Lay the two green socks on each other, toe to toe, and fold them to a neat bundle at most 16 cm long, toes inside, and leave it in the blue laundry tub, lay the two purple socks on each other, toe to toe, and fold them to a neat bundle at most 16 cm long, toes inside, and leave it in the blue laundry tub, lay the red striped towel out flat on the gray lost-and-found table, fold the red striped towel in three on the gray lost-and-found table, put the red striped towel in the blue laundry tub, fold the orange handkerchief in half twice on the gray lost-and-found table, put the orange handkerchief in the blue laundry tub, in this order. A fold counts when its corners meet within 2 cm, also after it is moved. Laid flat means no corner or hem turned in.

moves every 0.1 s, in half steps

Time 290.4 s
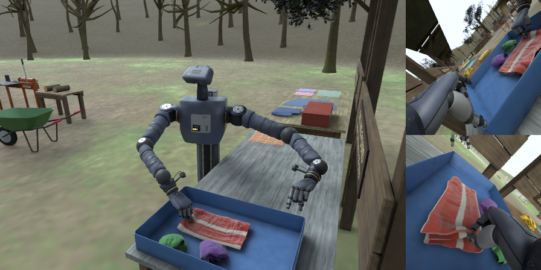C521 R478699500514598487572481433000t515538625i516554626m506545563r490542556l478541551e417645590 L592674484472586457570549552062t515506624i515401625m506457574r490460566l478461559e616634592

R489500485
R492500486
R493500490
R493500494498500501500
R497500499
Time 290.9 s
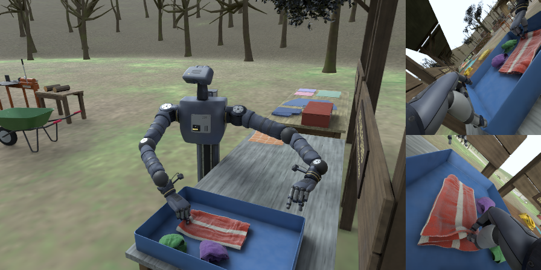C521 R476699497514598487572481433000t515538625i516554626m506545563r490543556l478541551e420645589 L592674484472586457570549552062t515506624i515401625m506457574r490460566l478461559e616634592

hold
hold
R499502494
R500504489
R501508491
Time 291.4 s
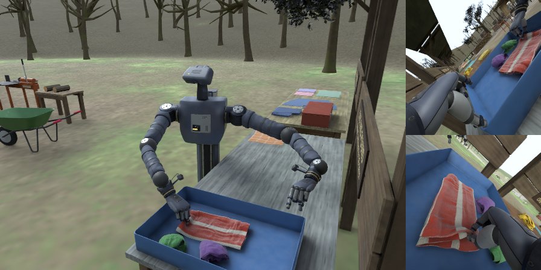C521 R476699496514598487572481433000t515538625i516554626m506545563r490543556l478541551e422645589 L592674484472586457570549552062t515506624i515401625m506457574r490460566l478461559e616635592

R498510496i508460476
R498508501t503526487i505473486m500499503r500499502l500499501
R497502503t501501497i501499497m500499506r500498506l501499503
R495500504501500502500t500483500i499521500m500499510r500497507l501498507
R495500504t499480500i498524499m500500509r500499507l500499505
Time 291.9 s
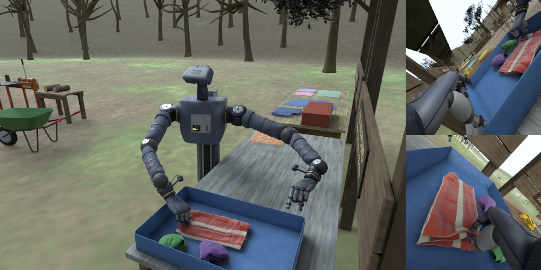C521 R475701496513598487572481433001t516534623i517558625m506544569r490540561l479540554e422646589 L592674484472586457570549552062t515506624i515401625m506457574r490460566l478461559e616635592

R495500504503500501500t499480500i498522499m500500505
R495500504t500492500i499507499m500500502r500501503l500500502
R495500504t500499500
R495500504501500502500i500497501
R495500504l500500501
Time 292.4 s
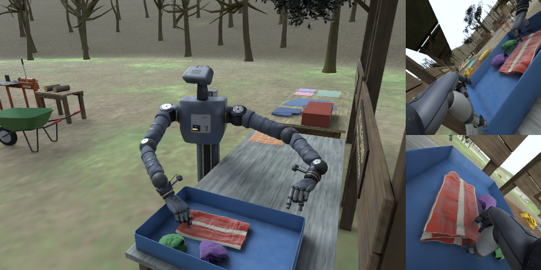C521 R474701497512599489572483433027t515518624i515576625m506543574r490541566l478539558e421645589 L592674484472586457570549552062t515506624i515401625m506457574r490460566l478461559e616635592

R495500504l500500501
R495500504501500502500
R495500504
R495500504
R495502504503500501500
